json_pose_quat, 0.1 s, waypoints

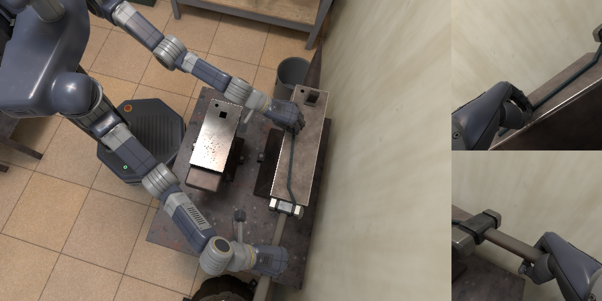R 607 -641 818, 39 10 -91, 88 -33 34, 0, tips 11 44 117, 22 24 111, 6 42 75, -10 39 70, -23 38 64. L 696 -277 843, 45 -18 -88, -81 32 -48, 0, tips 16 -44 122, 20 -58 125, 4 -59 126, -13 -54 122, -27 -53 110. Camera 447 -604 1646, 3 32 -95, 100 -8 0
{"right": {"position": [0.607, -0.641, 0.818], "rotation": [0.077, 0.794, 0.572, 0.192], "gripper": 0.000, "thumb": [0.011, 0.044, 0.117], "index": [0.022, 0.024, 0.111], "middle": [0.006, 0.042, 0.075], "ring": [-0.010, 0.039, 0.070], "little": [-0.023, 0.038, 0.064]}, "left": {"position": [0.696, -0.277, 0.843], "rotation": [0.139, -0.545, 0.800, -0.208], "gripper": 0.000, "thumb": [0.016, -0.044, 0.122], "index": [0.020, -0.058, 0.125], "middle": [0.004, -0.059, 0.126], "ring": [-0.013, -0.054, 0.122], "little": [-0.027, -0.053, 0.110]}}

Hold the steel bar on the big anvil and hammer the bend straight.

{"right": {"position": [0.563, -0.600, 1.023], "rotation": [-0.118, 0.779, 0.496, 0.366], "thumb": [0.017, 0.055, 0.113], "index": [0.023, 0.017, 0.105], "middle": [0.007, 0.041, 0.071], "ring": [-0.009, 0.040, 0.064], "little": [-0.021, 0.039, 0.059]}, "left": {"position": [0.693, -0.274, 0.830], "rotation": [0.135, -0.548, 0.802, -0.198], "thumb": [0.015, -0.042, 0.123], "index": [0.020, -0.053, 0.125], "middle": [0.004, -0.056, 0.125], "ring": [-0.013, -0.052, 0.122], "little": [-0.028, -0.054, 0.110]}}
